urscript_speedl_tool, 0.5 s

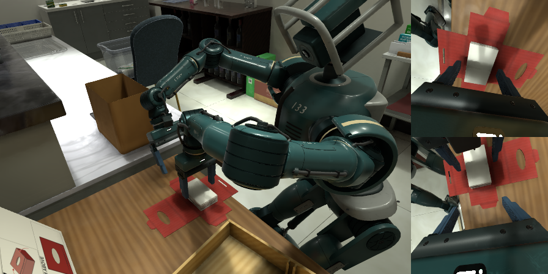R -112 541 709, 32 86 -39, -78 1 -62, 98. L -50 556 614, -2 100 0, -79 -2 -61, 80. Base. Camera 600, -3 54 84, 100 6 0

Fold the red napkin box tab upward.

speedl(in_tool([0.002, 0.001, 0.004, 0.00, 0.00, 0.00]), a=5) # right
rq_move(28) # right
speedl(in_tool([-0.002, 0.024, -0.013, -0.02, 0.00, 0.00]), a=5) # left
rq_move(69) # left
set_base([0.000, 0.000, 0.000])
